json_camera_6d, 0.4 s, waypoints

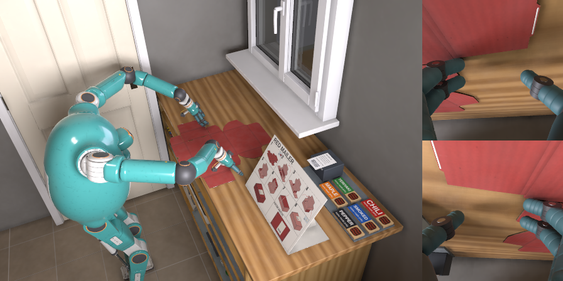R 126 143 1959, 52 48 70, -52 -48 71, 67, tips 0 -42 141, 12 43 142, -12 41 143. L -39 -122 2298, 57 54 62, -17 -66 73, 65, tips 0 42 141, 12 -40 142, -12 -41 142. Base. Camera 1389, -8 -77 -64
{"right": {"position": [0.126, 0.143, 1.959], "rotation": [-0.676, 0.736, 0.003, -0.517, -0.478, 0.710], "gripper": 0.067, "thumb": [0.000, -0.042, 0.141], "index": [0.012, 0.043, 0.142], "middle": [-0.012, 0.041, 0.143]}, "left": {"position": [-0.039, -0.122, 2.298], "rotation": [-0.807, 0.520, 0.280, -0.171, -0.659, 0.733], "gripper": 0.065, "thumb": [0.000, 0.042, 0.141], "index": [0.012, -0.040, 0.142], "middle": [-0.012, -0.041, 0.142]}, "base": [0.000, 0.000, 0.000]}

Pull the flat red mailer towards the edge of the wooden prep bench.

{"right": {"position": [0.124, 0.148, 1.962], "rotation": [-0.674, 0.738, -0.010, -0.518, -0.464, 0.719], "gripper": 0.068, "thumb": [0.000, -0.042, 0.141], "index": [0.012, 0.045, 0.144], "middle": [-0.012, 0.041, 0.143]}, "left": {"position": [-0.041, -0.118, 2.301], "rotation": [-0.813, 0.510, 0.282, -0.167, -0.668, 0.725], "gripper": 0.068, "thumb": [0.000, 0.042, 0.141], "index": [0.012, -0.045, 0.143], "middle": [-0.012, -0.041, 0.142]}, "base": [-0.050, 0.001, 0.000]}
